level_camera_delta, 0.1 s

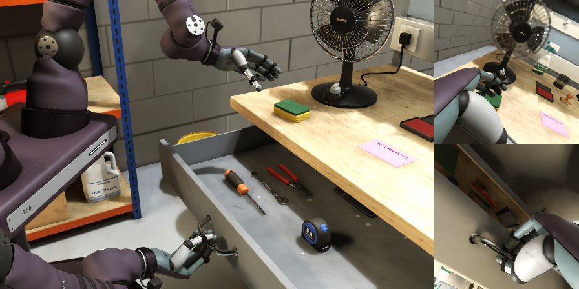R -15 663 768, 76 -32 57, 26 95 18, 0, tips 12 43 137, 20 44 140, 2 41 140, -13 54 137, -27 44 120. L 129 405 1084, 77 52 -38, -44 -1 -90, 114, tips 15 24 137, 21 -109 141, 4 -109 141, -13 -110 136, -28 -111 118. Camera 722, 0 48 88, 100 0 0

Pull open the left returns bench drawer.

R492504497500499501501t507529486i498483491m503490494r502492496l500501501 L500500500
